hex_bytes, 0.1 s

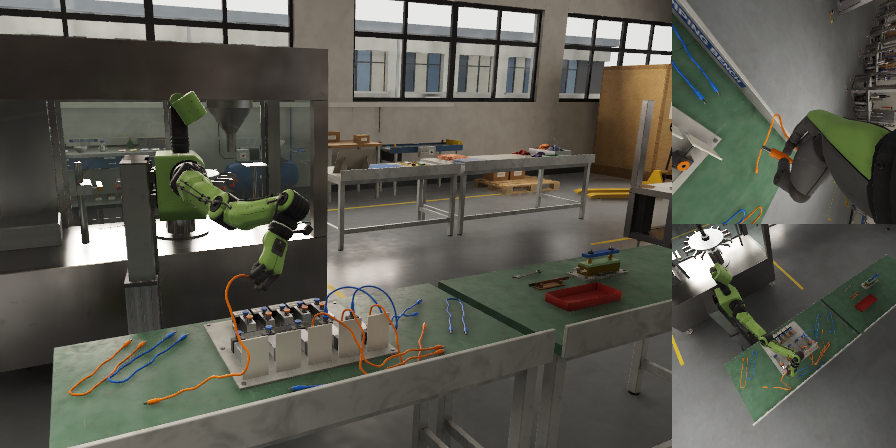R -204 477 1280, -66 73 17, 19 38 -91, 0, tips 19 37 105, 19 57 107, 7 45 63, -10 43 56. Base. Camera 1629, 0 24 97, 100 -1 0

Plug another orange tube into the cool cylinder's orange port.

800800800800800800FFF8008008008008008008008008008008008007C68007E1
